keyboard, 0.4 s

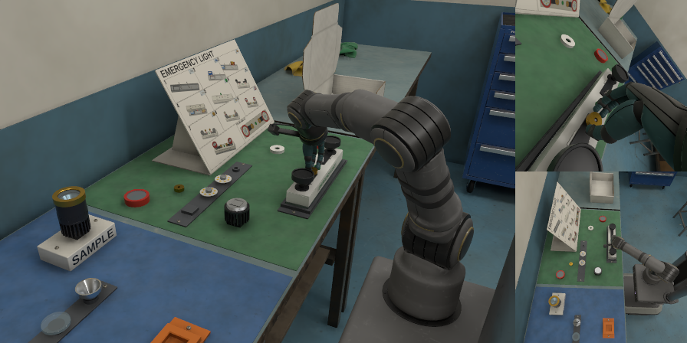R 140 511 985, 0 100 0, 45 0 89, 22, tips 13 23 104, 20 57 105, 5 58 105. Base. Camera 1357, 1 47 88, 100 -1 0

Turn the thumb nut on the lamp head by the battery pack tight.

> q44 z8 thumb 0 -6 0 index 0 2 0 middle 0 4 0
